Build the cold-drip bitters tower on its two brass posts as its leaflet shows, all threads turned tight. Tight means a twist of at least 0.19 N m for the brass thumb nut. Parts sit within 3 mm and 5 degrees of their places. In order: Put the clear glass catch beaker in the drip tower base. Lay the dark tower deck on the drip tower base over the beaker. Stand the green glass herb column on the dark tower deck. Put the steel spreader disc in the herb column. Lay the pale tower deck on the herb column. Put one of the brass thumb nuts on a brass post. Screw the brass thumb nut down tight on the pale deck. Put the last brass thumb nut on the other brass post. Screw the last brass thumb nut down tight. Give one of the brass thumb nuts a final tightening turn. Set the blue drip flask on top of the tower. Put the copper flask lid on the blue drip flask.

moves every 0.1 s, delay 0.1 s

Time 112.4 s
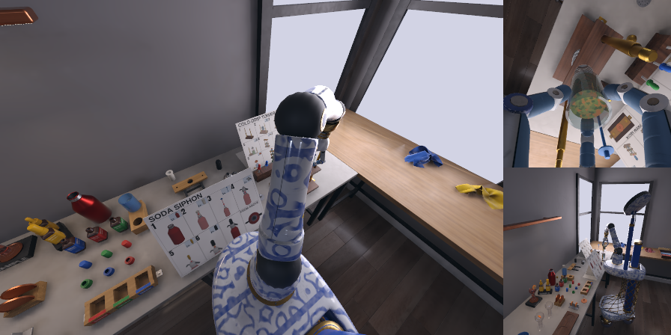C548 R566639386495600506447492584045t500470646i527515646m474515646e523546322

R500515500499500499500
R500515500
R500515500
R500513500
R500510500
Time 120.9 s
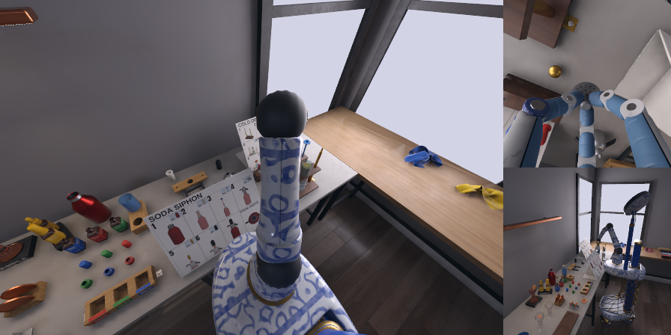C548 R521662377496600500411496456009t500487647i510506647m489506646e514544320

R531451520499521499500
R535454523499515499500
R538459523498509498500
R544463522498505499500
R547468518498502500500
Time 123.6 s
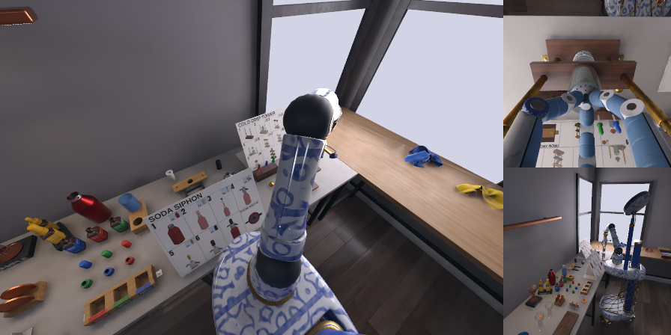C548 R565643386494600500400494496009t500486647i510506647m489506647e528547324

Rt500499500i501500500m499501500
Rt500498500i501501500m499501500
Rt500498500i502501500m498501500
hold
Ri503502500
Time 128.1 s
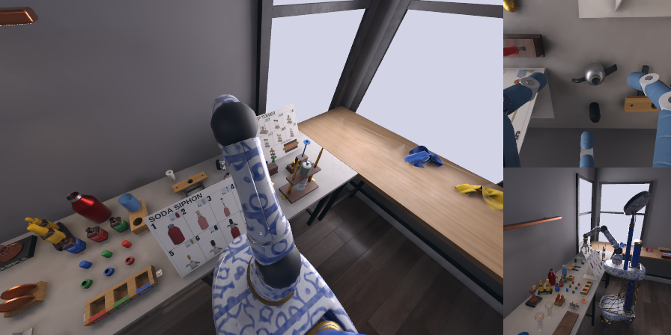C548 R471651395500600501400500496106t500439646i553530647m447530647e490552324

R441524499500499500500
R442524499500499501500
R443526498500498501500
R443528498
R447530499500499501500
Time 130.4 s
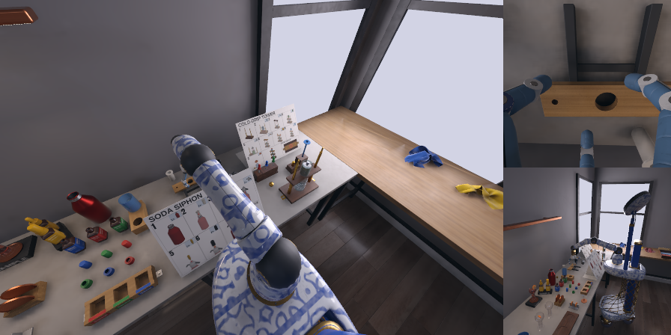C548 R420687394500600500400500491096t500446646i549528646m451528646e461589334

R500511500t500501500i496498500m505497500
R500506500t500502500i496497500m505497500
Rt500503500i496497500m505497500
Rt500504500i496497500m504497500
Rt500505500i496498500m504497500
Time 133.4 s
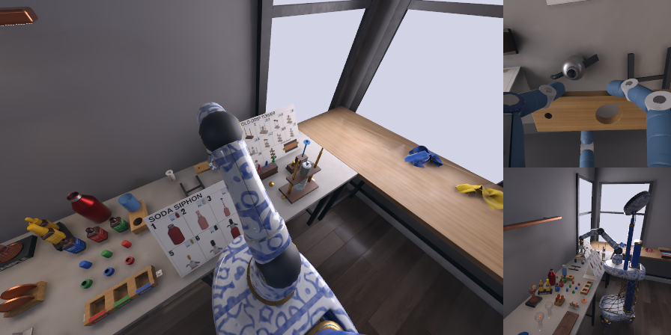C548 R462654396502600497400502506066t500462646i533516646m459524647e484557328

R562473497499502500500e525480487
R562473496499502500500
R561473496500502500500
R562474497
R563474496500501500500
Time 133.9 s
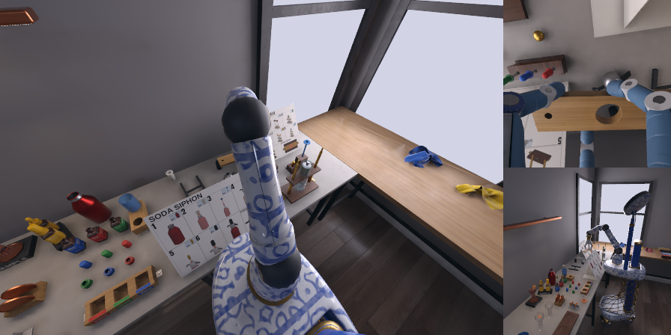C548 R496639394500600497400501510065t500462646i533516646m459524647e502545320

R562475496i491502498m514490497
R561476495499501500500
R562476495
R563476495500500501500
R563477495
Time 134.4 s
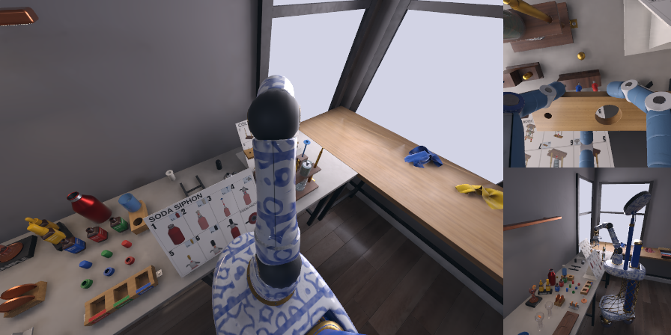C548 R529626392499600497401500511065t500462646i532517645m458523647e514542317

R564477495501499500500
R563481494501497499500i493502499
R563485492501495499500i494498499m516492497
R557494491501493499500
R548503491501492499500
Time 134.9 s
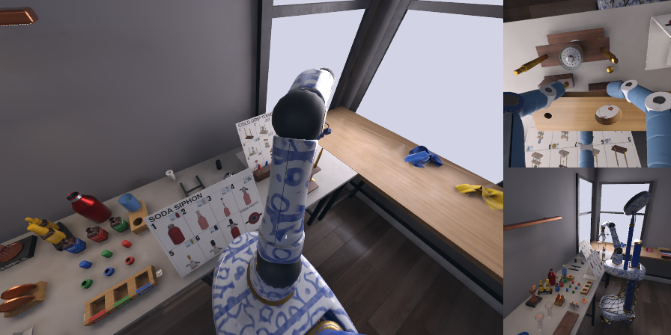C548 R561617389499600498400499505065t500462646i533516646m459524647e525544319

R532513494501494499500
R516518497501497499500i492501499m514490498
R505513499
R501505499
hold
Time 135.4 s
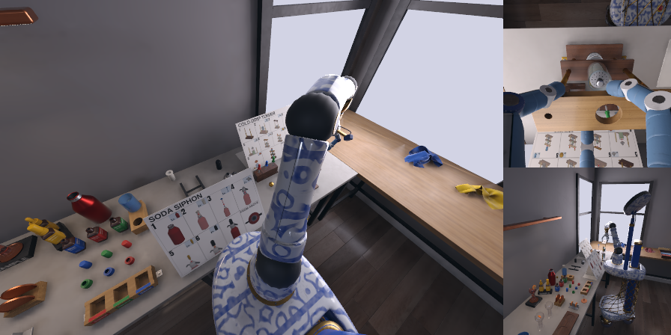C548 R573622387500600500400500498065t500462646i533516646m459524647e529545320

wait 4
R499499500i492501498m514490497
hold
hold
R500500500
hold
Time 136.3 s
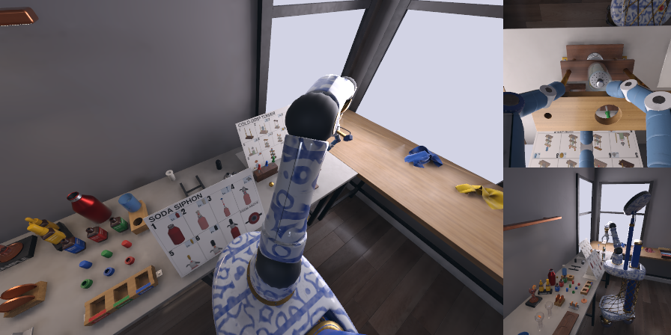C548 R573622387500600500400500498065t500462646i532516645m458523647e529545320

R500503500500499500500
R500507499
R500510499501499501500
R500509499i492502499m515490497
R500506499
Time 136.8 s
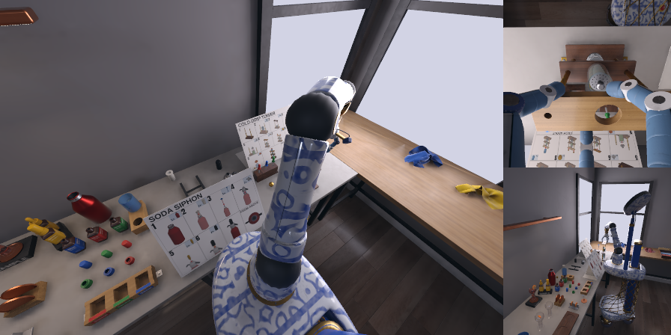C548 R573626386499600501400499497065t500462646i532516645m458523647e529545320

R500503500
R500502500
hold
R500501500
R500501501
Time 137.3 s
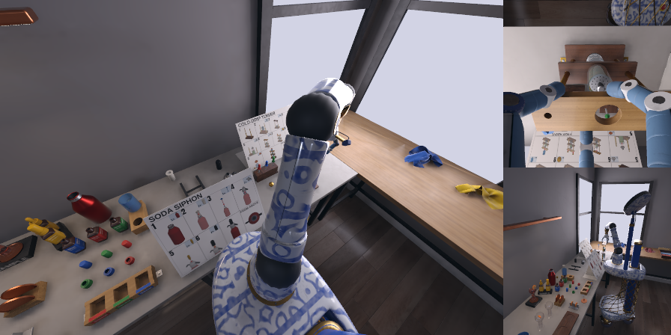C548 R573627386499600501400499496065t500462646i532516646m458523647e529545321

R499501501
R499501500
R499501499
R500502499
hold
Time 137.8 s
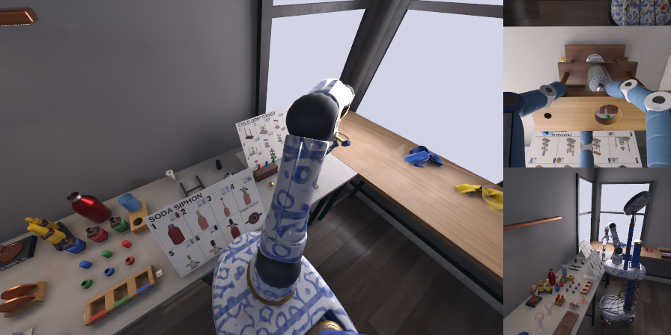C548 R573628386499600501400499496065t500462646i532516646m458523647e529545321

R500501501
hold
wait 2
R500502499
R500504498
R501504500
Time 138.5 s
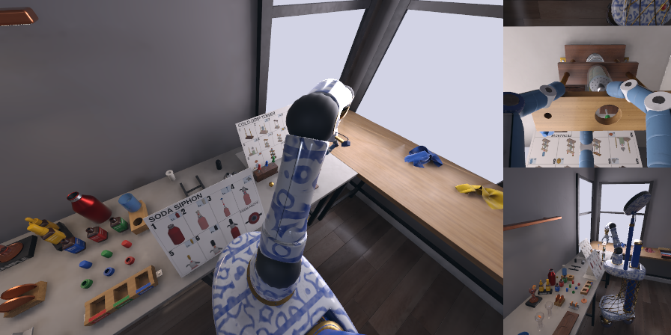C548 R573629386499600501400499496065t500462646i532516646m458523647e529546321

R500502502
R499501501i494498498m516492497
R498500499
R500500499
R501501500i493501499
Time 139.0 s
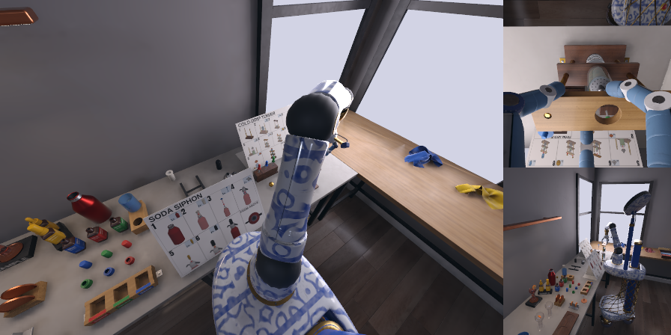C548 R573630386499600501400499497065t500462646i532515645m459523647e529546321

hold
R499500501
R499500500
R500501498
R500501499m515490498
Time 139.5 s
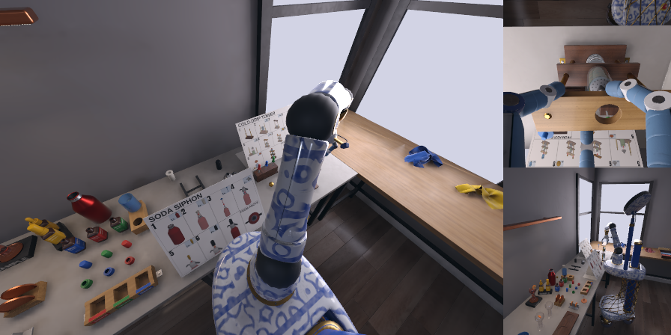C548 R573631386499600501400499497065t500462646i532515645m459523647e529546321

R500501500
R500502501
R500504500
R500505500e497502503
R500504500i493502499m515490497
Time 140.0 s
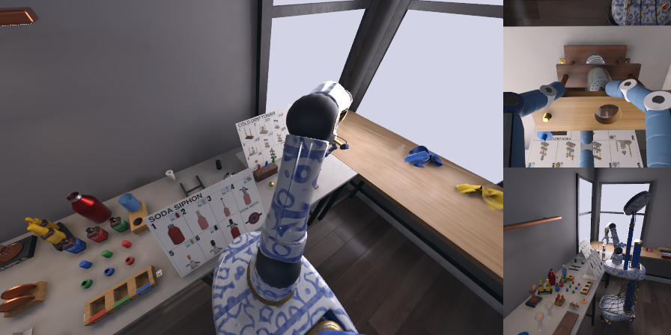C548 R573632386499600501400499496065t500462646i532515645m458523647e529546322

hold
R500501500
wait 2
Rt500503499i496501499m507495499
Rt500501500i499500500m500500501
Rt500499500i501501500m499500500
Rt500498500i502501500m499501500
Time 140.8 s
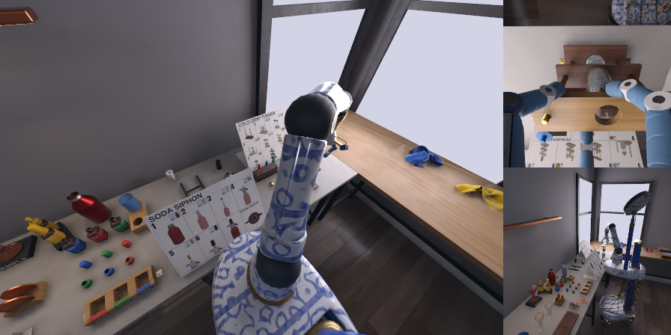C548 R573633386499600501400499497066t500461646i532515645m457524647e529546322

Rt500497500i502502500m499501500
Rt500497500i503502500m498501500
Rt500489501i511508501m494504500
Rt500486500i511509501m494504499
Rt500491500m497503499
Ri504504500m500501500
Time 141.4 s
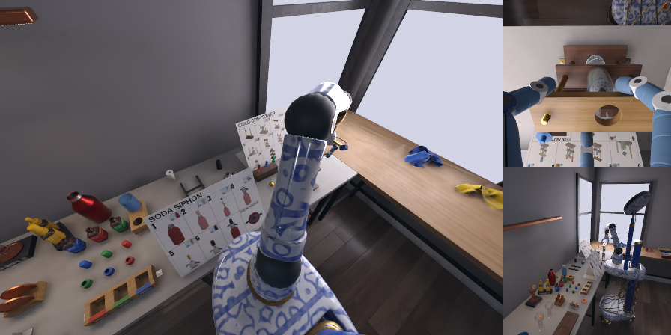C548 R573633386499600501400499496089t500448646i543523646m451528647e529546322

R500497500i502502500m502499500
R500491500m503498500
R500486500
R500485500
R500489500
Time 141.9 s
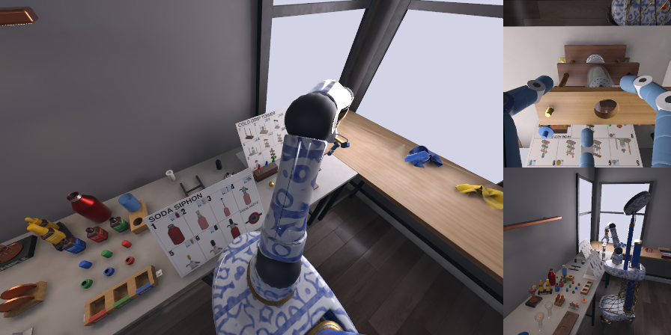C548 R573629386499600501400499496090t500447646i546526646m453527647e528546322

hold
hold
hold
R496490500500502500500t500506500i495497500m505497500
R490479501500506501500t500511500i490495500m510494500
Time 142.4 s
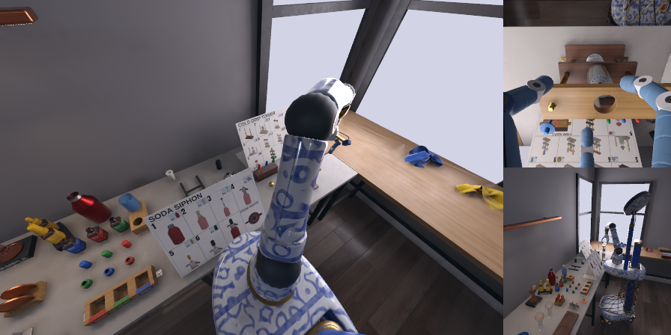C548 R572626386499600501400499497088t500448646i545525646m455526647e528545320

R475475502500516501500t500512500i489494500m511494500
R461478504500525501500t500512500i489494500m510494500
R449482506499532502500t500501500i498499500m502499500
R444484507499535502500t500505499i494497499m507496499
R445487507500534502500t500504500i497498500m504498500
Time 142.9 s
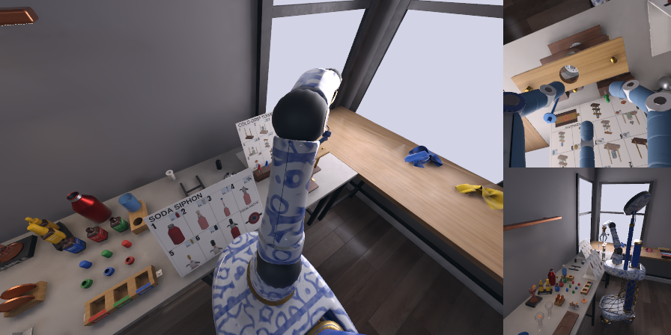C548 R552615389497600501409497541062t500461646i533519646m466519646e519541315

R448490506500532501500i496498500m504498500
R459493505500526501500t500500501i499499500
R472495504501518500500t500504500i494497499m506496499
R486497502501510500500t500501500i499499500m501499500
Rt500505499i495497499m505497499
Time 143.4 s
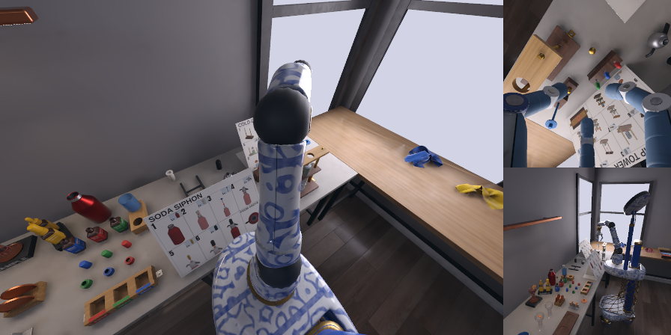C548 R534612391498600503432497573049t500466647i528516646m472516646e513539311

Rt500499500i502501501m498501501
hold
R499500500
Rm499501500 B498503500
R500500500 B495508500
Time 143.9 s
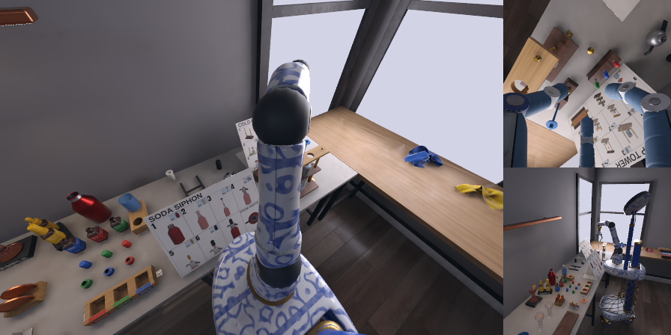C548 R533612391498600503433496574051t500466646i529517647m471517647e512539311

B492514500
B489519500
B486524500
B483529500
B481533500
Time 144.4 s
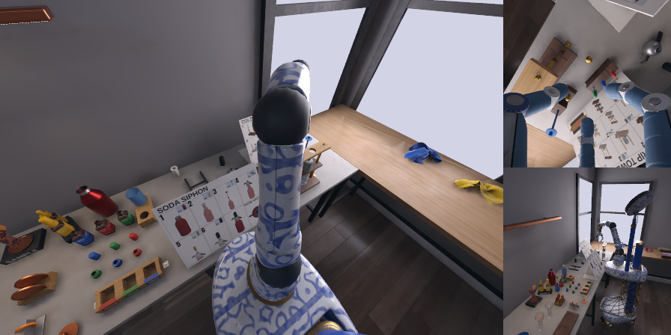C548 R533612391498600503433496574051t500466646i529517647m471517647e512539311

B479537499
B477540499
B476542500
B475543500
B475543500
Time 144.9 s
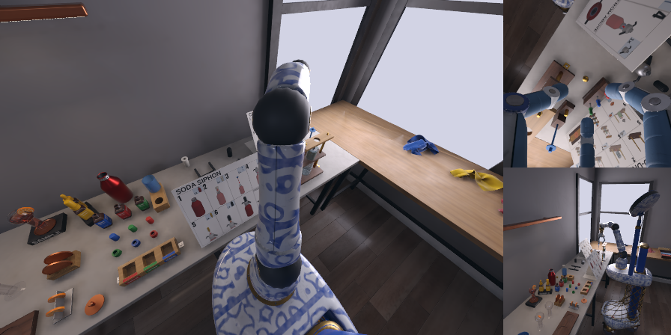C548 R533611391498600503433496574051t500466646i529517647m471517647e513539311

B475542500
B475542500
B477540499
B479537499
B481533500
